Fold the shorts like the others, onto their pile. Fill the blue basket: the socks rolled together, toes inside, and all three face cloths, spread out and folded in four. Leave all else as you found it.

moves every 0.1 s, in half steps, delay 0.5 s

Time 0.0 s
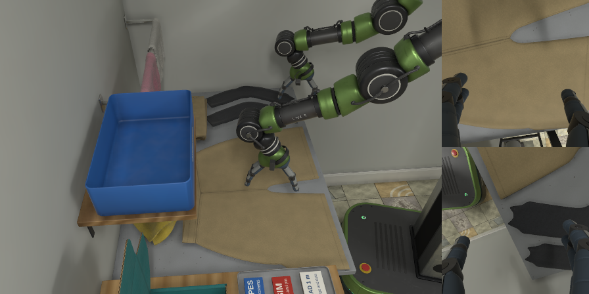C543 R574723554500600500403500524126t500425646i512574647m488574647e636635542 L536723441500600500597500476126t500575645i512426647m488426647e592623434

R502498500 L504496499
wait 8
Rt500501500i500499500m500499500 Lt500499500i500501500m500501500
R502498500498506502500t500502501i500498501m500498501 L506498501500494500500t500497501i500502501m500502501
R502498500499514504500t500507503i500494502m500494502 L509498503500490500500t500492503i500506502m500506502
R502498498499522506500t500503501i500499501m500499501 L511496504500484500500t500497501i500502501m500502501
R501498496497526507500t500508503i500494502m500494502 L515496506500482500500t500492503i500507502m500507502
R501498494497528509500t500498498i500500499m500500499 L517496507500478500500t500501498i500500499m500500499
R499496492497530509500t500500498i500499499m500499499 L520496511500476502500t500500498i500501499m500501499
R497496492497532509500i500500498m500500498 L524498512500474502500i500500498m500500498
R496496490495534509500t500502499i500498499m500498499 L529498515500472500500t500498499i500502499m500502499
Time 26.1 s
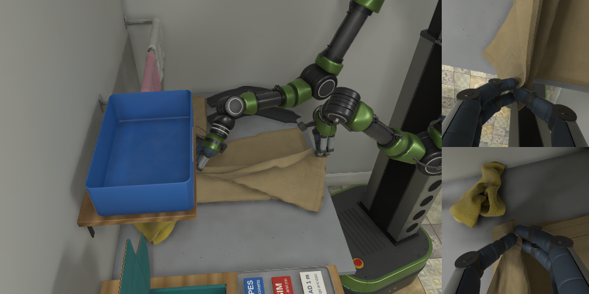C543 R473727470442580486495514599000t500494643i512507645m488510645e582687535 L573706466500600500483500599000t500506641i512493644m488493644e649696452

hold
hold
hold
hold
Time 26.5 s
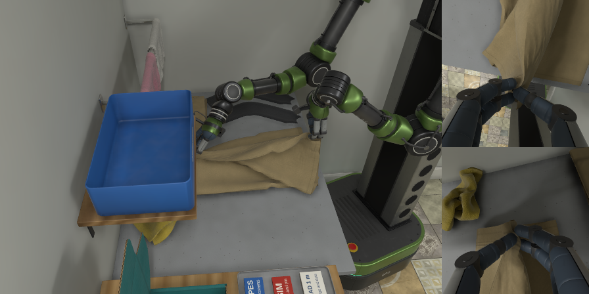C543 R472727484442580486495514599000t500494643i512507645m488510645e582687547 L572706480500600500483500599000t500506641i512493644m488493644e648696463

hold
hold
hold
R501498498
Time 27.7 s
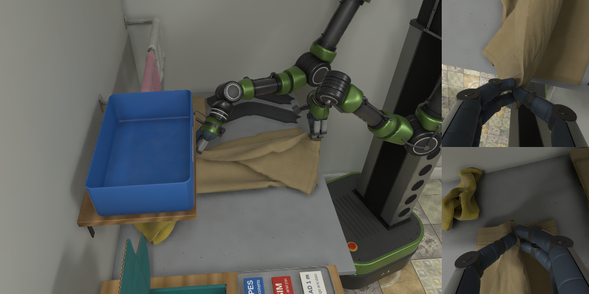C543 R472727483442580486495513599000t500494643i512507645m488510645e582687546 L573706479500600500483500599000t500506641i512493644m488493644e649696463

hold
hold
hold
hold
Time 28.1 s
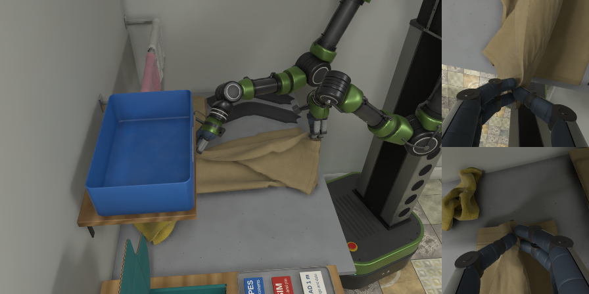C543 R472727483442580486495513599000t500494643i512507645m488510645e582687546 L573706479500600500483500599000t500506641i512493644m488493644e649696463

hold
hold
R501498502496500499500 L502502507501500498500
R503500505494500498500 L501504513501502496500
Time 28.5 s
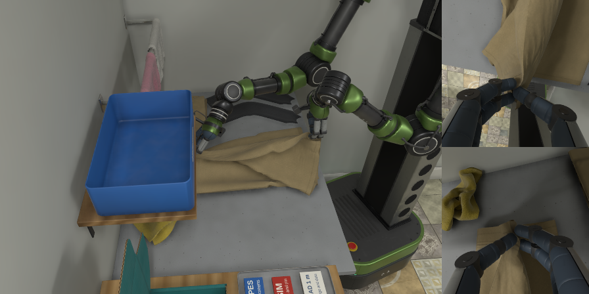C543 R472727483442580486495513599000t500494643i512507645m488510645e582687546 L573706479500600500483500599000t500506641i512493644m488493644e649696463

R502504509490500497500 L501508527
R501506513488500497500 L500512539502504494500
R500508515486500496500 L501518552500504492500
R502510517485498496500 L501522560500504492500
R501514519485498496500 L499528566502504492500
R501514521483498494500 L500530570502504492500
R501516521483500494500 L500532570503504490500
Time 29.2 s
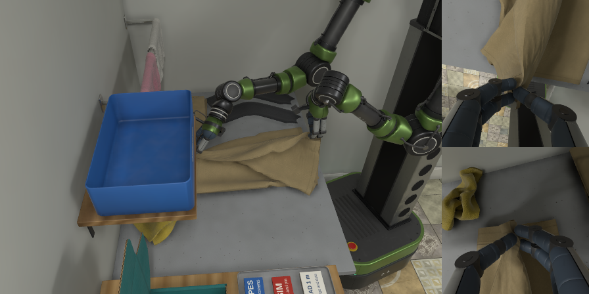C543 R472727484443580484495517598000t500494643i512507645m488510645e582687547 L572707482502600500484500599000t500506641i512493644m488493644e648696464

R501514521483500494500 L500532570503504490500
R501514519483500495500 L499532566502504492500
R502514517485498496500 L499532560502504492500
R500516516486498496500 L501534552502504494500
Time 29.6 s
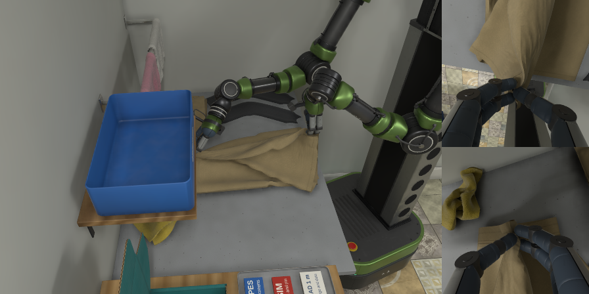C543 R472729486445580477495525597000t500494643i512507645m488510645e582688550 L572711491507600501486500599000t500506641i512493644m488493644e647696465

R500514515488498497500 L502536548502502494500
R500516515488500497500 L501538544502502494500i500513494
R500518515488498497500 L501542544502504494500
R501522513489498495500 L499544543502504494500
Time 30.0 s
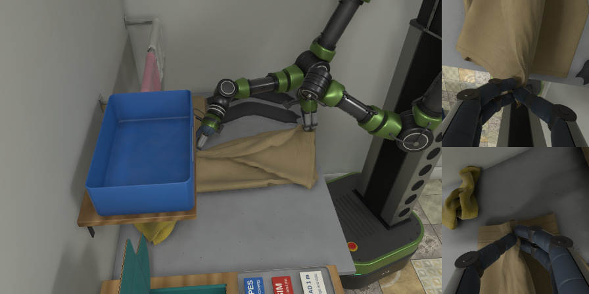C543 R472732489448579469496534594000t500494643i512507645m488510645e582688552 L572716502512599501488500599000t500505641i512493644m488493644e644695467

R501524513489498495500 L499548543502504494500
R501524513489498495500 L499550543502504494500
R501524513489498495500 L502552542502504494500
R501522513488498497500 L502550540
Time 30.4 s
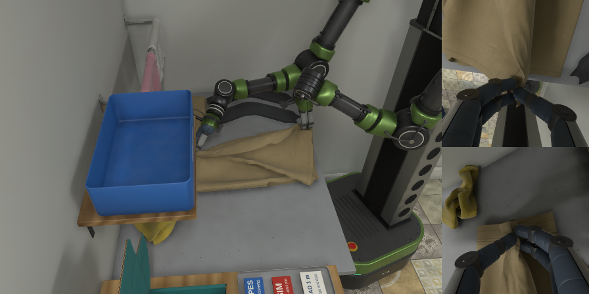C543 R472735492449578463496541591000t500494643i512507645m488510645e582688554 L572722510516599501490500599000t500505641i512493644m488493645e643695469

R501520513488498497500 L501548537501502496500
R501520511488498497500 L500546533501502496500
R501518511491498496500 L500542531502504494500
R502516509491498496500 L501538527
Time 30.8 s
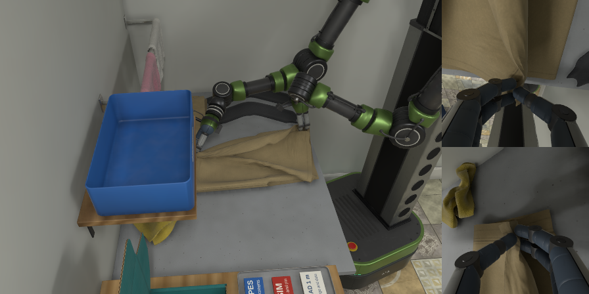C543 R472739494452577457496547588000t500494643i512507645m488510645e580688555 L571730517520598501492500600000t500505641i512493644m488493645e641694471

R500512506493498496500 L503530521501502496500
R501510504492500498500 L502522515501502496500
R501506502494500498500 L503516511
L502508507501502498500
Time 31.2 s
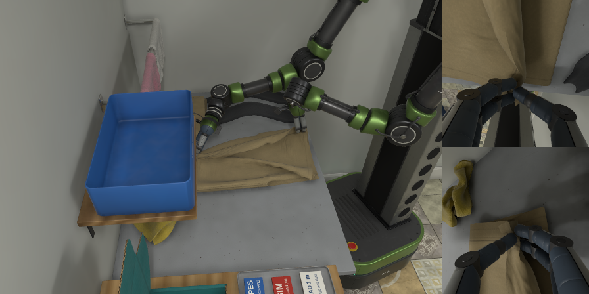C543 R472742495454575452496552585000t500494643i512507645m488510645e578687556 L571738523522597501494500600000t500505641i512493644m488493645e639693473

Lt500485492m500513494
R502498501
hold
Li500514494
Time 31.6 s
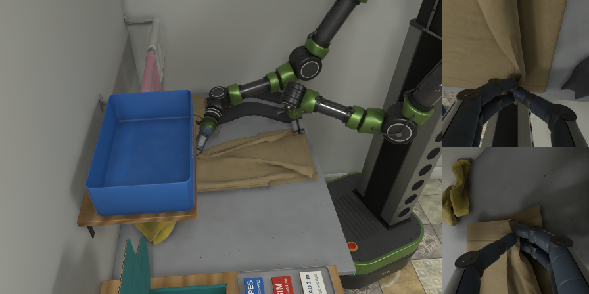C543 R472745497456573448497556583000t500494643i512507645m488510645e576686556 L571743527525597501495500600000t500505641i512493644m488494644e637693474

hold
hold
hold
R503498497
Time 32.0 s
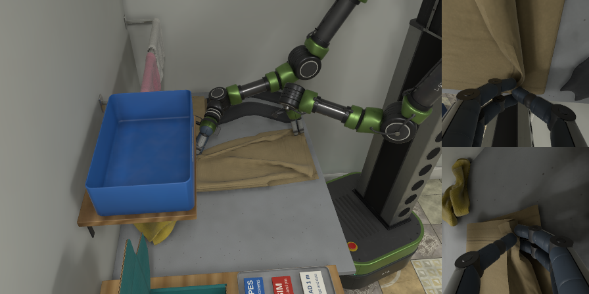C543 R472745497456573447497557582000t500494643i512507645m488510645e576686556 L571744527526597501496500600000t500505641i512493644m488499643e637693475

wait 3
R502498499504500499500t500504498 Lt500487494i500512495m500506497
R502498499508500500500t500503499i500498499m500495499 L502500501t500489495i500511496m500505498
R502496499514500502500t500501500i500499500m500497499 L502502501t500494498i500507498m500502500
R502498501518500501500t500496502i500503501m500501500 L501502502t500503502i500500501m500494502
R502496501522500502500t500493502i500506501m500503500 L503502503t500509504i500495502m500490503
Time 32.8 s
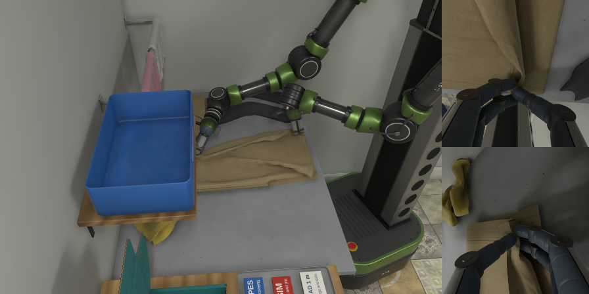C543 R472745497456573447497557582000t500494643i512507645m488510645e576686556 L571744527526597501496500600000t500505641i512493644m488499643e637693475

R501498502523500500500t500491502i500508501m500505501 L503502505t500511503i500493501m500489502
R501496502524500502500t500491502i500506501m500505501 L503504505t500511502i500492501m500491501
R501496504524500502500t500494501i500505501m500504501 L501504504t500505501i500496501m500495501
R503496505524500502500i500503500m500503500 L501504504t500504500i500496500m500496500
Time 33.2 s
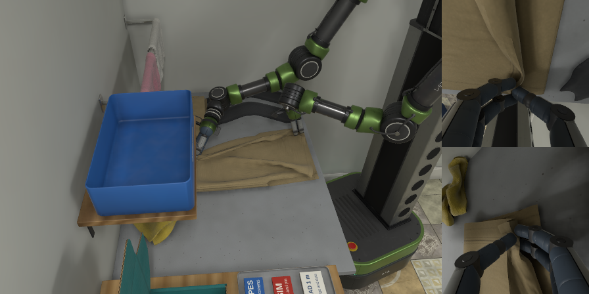C543 R472745497456576452497552585000t500493643i512508645m488511646e577686556 L571744528526597501496500600000t500505642i512492645m488497644e637693475

R502498507525500500500t500497500i500504500m500504500 L500502506t500503500i500496500m500495500
R502498507522500502500m500503500 L502500507m500496500
R500496508518500501500 L502500509t500502500i500497500
R501496511512500501500 L501500511502500499500
